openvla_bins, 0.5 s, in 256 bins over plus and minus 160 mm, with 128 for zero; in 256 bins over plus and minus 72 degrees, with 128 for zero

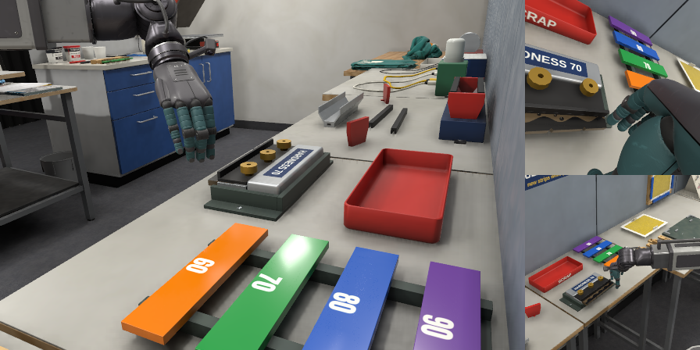R -104 -47 671, 4 93 35, 47 29 -83, 56, tips 15 13 122, 21 82 123, 4 84 123, -12 86 120, -28 86 105. Base. Camera 262, -4 -94 -35

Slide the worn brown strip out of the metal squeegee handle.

126 144 118 129 139 132 164 128 125 128 128 130 128 128 129 128 128 128 128 128 128 128 128 128 128
